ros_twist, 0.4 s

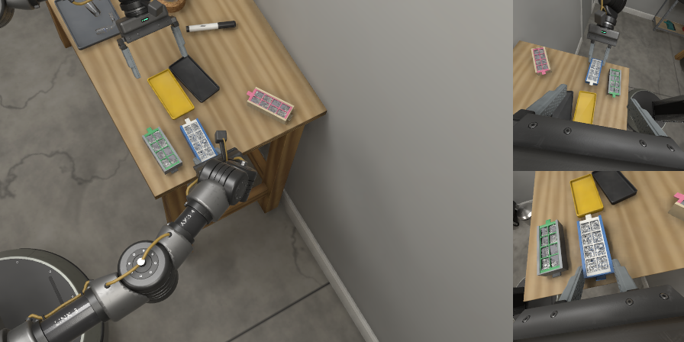R 706 -7 871, 1 66 -75, 100 -2 0, 49. L 690 194 1035, 1 -69 -72, -100 -1 0, 110. Camera 427 -527 2282, 24 28 -93, 86 -50 7

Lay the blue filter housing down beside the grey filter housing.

right_twist: {linear: {x: 0.000, y: 0.001, z: -0.002}, angular: {x: 0.00, y: 0.00, z: 0.00}}
right_gripper: {position: 0.039}
left_twist: {linear: {x: 0.000, y: 0.001, z: 0.000}, angular: {x: 0.00, y: 0.00, z: 0.00}}
left_gripper: {position: 0.110}
